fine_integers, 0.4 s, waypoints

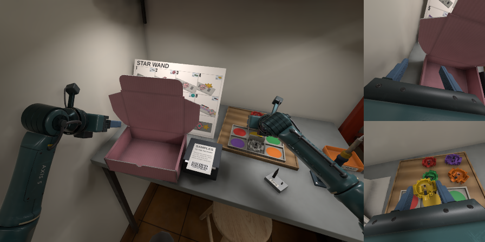R 617 -383 896, 76 -26 -59, -33 -94 0, 57. L 571 201 983, 74 -21 -64, -28 -96 0, 80. Base. Head -6 38. Camera 115 -9 1327, 78 -8 -62, -11 -99 0
61707,-38320,89647,26372,-4476,13399,5694,57084,20093,98348,27160,-3912,12716,7968,0,0,0,-1063,6631

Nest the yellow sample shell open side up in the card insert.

59652,-38465,89186,26353,-4595,13300,4718,57086,20095,98336,27172,-3906,12717,7968,-16,-13,-1,-1061,6630
